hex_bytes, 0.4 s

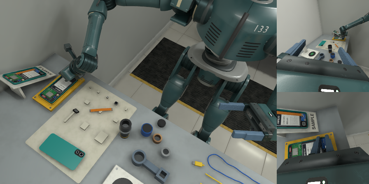R -249 733 611, -58 73 37, 54 0 84, 16. L 313 497 283, -100 7 4, 7 36 93, 110. Base. Camera 773, 9 81 58, 99 -11 0

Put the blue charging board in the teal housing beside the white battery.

7DC801826800800800E1B800800800800800800000800800800
